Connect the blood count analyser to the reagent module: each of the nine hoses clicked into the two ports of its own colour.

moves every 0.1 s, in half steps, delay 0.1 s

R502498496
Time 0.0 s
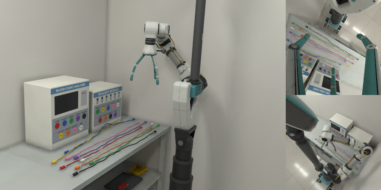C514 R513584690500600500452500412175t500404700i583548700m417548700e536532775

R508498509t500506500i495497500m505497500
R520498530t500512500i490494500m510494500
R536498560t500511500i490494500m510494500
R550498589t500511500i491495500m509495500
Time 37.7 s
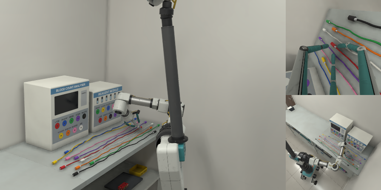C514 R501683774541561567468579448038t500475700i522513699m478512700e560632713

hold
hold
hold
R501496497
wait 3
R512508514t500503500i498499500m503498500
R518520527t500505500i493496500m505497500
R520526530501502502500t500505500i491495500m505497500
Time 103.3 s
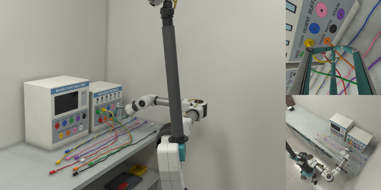C514 R459672766429557541548582469004t500492698i508504699m492504699e593626701

hold
hold
R488498503
R476498511502502499500
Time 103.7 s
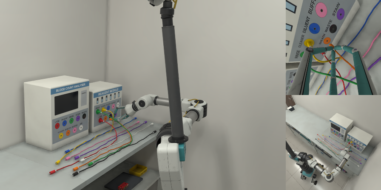C514 R459671766429557541548582469004t500492698i508504699m492504699e593626701

R468500514
R471498514
R479498509
R487496506
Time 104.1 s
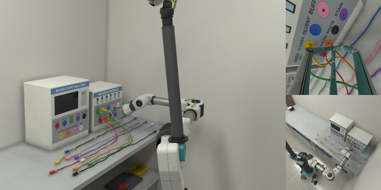C514 R454672769430557542549582469004t500492698i508504699m492504699e588627704

R489496502
R491494501
R488492503
R483492507
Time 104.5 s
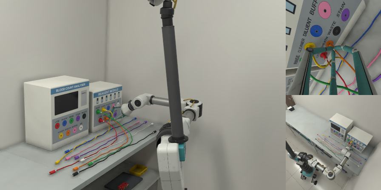C514 R453672770430558542549582469004t500493698i508505699m492505699e586628705

R477492508
R472492509
R472490509
R473492511
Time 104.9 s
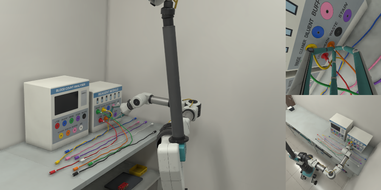C514 R451671771430558542549581469005t500496697i508508699m492508699e584628706

R475496509m514488494
R482496505i486488494
R493500500
R503504498
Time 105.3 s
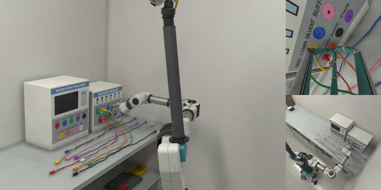C514 R450671771431559542549581469005t500498697i509509699m493510699e582629706

R508504494
R512504492
R510502493
hold
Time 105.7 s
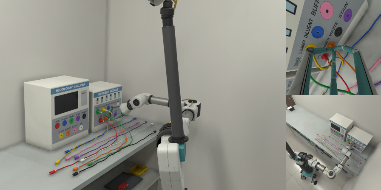C514 R451672771430558542549582469003t500495698i508504699m493505699e585628705

Rt500504499i490495496m511493496
Rt500501500i493497498m509496497
Rt500502500
Ri492498498
Rt500503499
Ri492497497
R499498498t500501499i494499497m507497497
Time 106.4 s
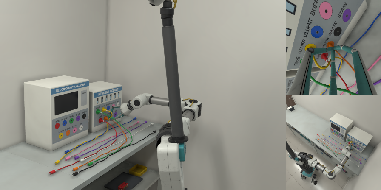C514 R451672771430557542548582469000t500495698i507502699m493503699e585628705

Rt500492501i502503499m498502499
R502490496t500483502i512509501m489508500e497510502
R513482491t500482502i514511502m485510501
R525470483500504500500i512508501m486509501
R538462474500514500500i505503500m490506500
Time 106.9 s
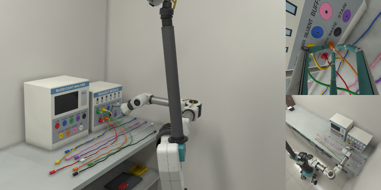C514 R453670770430557543548582469035t500476700i521512700m480512699e587628704

R548458468499526498500m494504500
R556460465497538499500
R565462464497546499500m499500500e525470481
R570468465498552501500m500498500
